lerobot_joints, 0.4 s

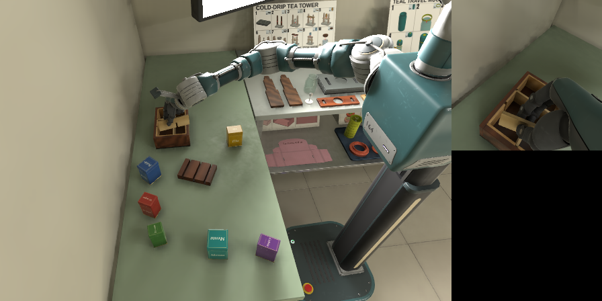R joints 59 50 -63 89 30 -91 119, 637 -348 114, 32 6 -94, 17 -99 -1, 0, tips 15 39 124, 24 54 125, 6 55 125, -10 43 56, -22 42 51. Torso joints 706. Base. Camera 544 430 787, -10 -66 -74, -99 15 0
{"j1.pos": 58.6, "j2.pos": 50.4, "j3.pos": -62.7, "j4.pos": 88.6, "j5.pos": 29.7, "j6.pos": -90.8, "j7.pos": 119.0, "grip.pos": 0, "thumb_x.pos": 15.0, "thumb_y.pos": 39.1, "thumb_z.pos": 123.9, "index_x.pos": 23.6, "index_y.pos": 54.1, "index_z.pos": 125.3, "middle_x.pos": 6.4, "middle_y.pos": 54.8, "middle_z.pos": 124.8, "ring_x.pos": -9.9, "ring_y.pos": 42.9, "ring_z.pos": 55.8, "little_x.pos": -21.8, "little_y.pos": 41.5, "little_z.pos": 51.2, "t1.pos": 705.6, "forward.pos": 0.0, "left.pos": 0.0, "turn_left.pos": 0.0}

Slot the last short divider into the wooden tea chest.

{"j1.pos": 60.0, "j2.pos": 46.7, "j3.pos": -61.3, "j4.pos": 78.3, "j5.pos": 28.1, "j6.pos": -93.3, "j7.pos": 122.3, "grip.pos": 0, "thumb_x.pos": 16.9, "thumb_y.pos": 51.2, "thumb_z.pos": 119.4, "index_x.pos": 21.9, "index_y.pos": 48.1, "index_z.pos": 122.9, "middle_x.pos": 6.3, "middle_y.pos": 49.4, "middle_z.pos": 122.2, "ring_x.pos": -10.1, "ring_y.pos": 43.2, "ring_z.pos": 55.5, "little_x.pos": -21.3, "little_y.pos": 41.1, "little_z.pos": 51.7, "t1.pos": 705.6, "forward.pos": 0.1, "left.pos": 0.0, "turn_left.pos": 0.0}
